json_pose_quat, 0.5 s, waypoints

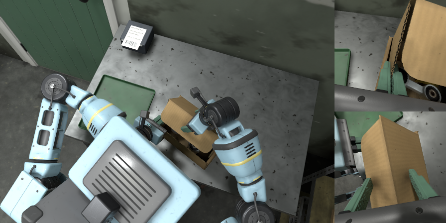R 551 -26 209, -2 41 -91, 100 -7 -5, 70. L 535 79 127, 86 -4 -50, -4 -100 2, 2. Base. Camera 209 -174 1161, 31 23 -92, 57 -82 -1
{"right": {"position": [0.551, -0.026, 0.209], "rotation": [0.162, -0.718, -0.663, -0.137], "gripper": 0.070}, "left": {"position": [0.535, 0.079, 0.127], "rotation": [0.019, 0.867, -0.010, 0.498], "gripper": 0.002}, "base": [0.000, 0.000, 0.000]}

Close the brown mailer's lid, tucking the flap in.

{"right": {"position": [0.567, -0.027, 0.191], "rotation": [0.178, -0.724, -0.656, -0.118]}, "left": {"rotation": [0.017, 0.868, -0.010, 0.496], "gripper": 0.004}}
